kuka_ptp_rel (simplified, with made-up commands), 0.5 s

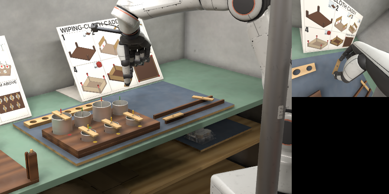R joints -36 18 87 -58 73 56, 638 287 910, 0 -1 -100, 90 -43 0, 33, tips 21 29 176, 21 104 178, 9 62 92, -15 59 82, -31 59 74. Torso joints 322. Base. Camera -908 773 1413, 89 -32 -34, -34 -94 -1

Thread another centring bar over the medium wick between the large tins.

PTP_REL {A1 -9.45, A2 -6.65, A3 5.67, A4 4.40, A5 -5.96, A6 -7.88}
GRIP(18.3)
